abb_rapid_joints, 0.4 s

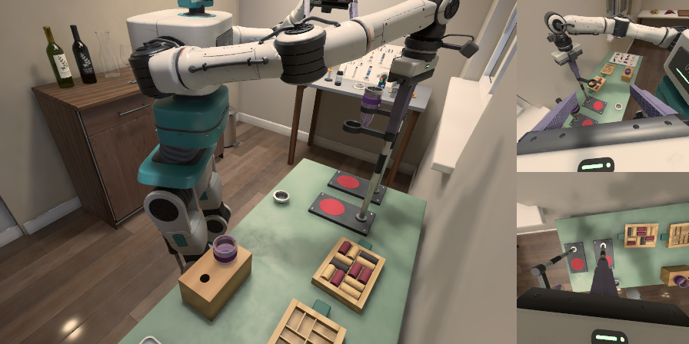R joints 102 15 -83 48 -88 105 75, 599 -153 1107, 0 0 -100, -66 -76 -1, 0. L joints 80 45 -34 97 -60 91 -22, 435 109 1285, 4 -83 -55, -100 -8 4, 128. Torso joints 398. Base. Camera 329 -816 1390, -7 82 -57, 99 12 5
T_ROB_R: MoveAbsJ [101.9,14.7,-83.4,47.9,-87.6,104.5,75.2], vmax, fine, tool0;
T_ROB_R: g_MoveTo 0.0;
T_ROB_L: MoveAbsJ [80.0,44.9,-33.5,96.9,-60.4,90.7,-21.7], vmax, fine, tool0;
T_ROB_L: g_MoveTo 128.0;
Set_torso [398.5];
Set_base [0.0,0.0,0.0];

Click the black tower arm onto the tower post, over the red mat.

T_ROB_R: MoveAbsJ [101.0,14.2,-83.8,47.2,-87.9,104.1,73.7], vmax, fine, tool0;
T_ROB_L: MoveAbsJ [80.1,44.7,-33.7,96.5,-60.5,90.7,-21.8], vmax, fine, tool0;
Set_base [0.1,0.0,0.0];
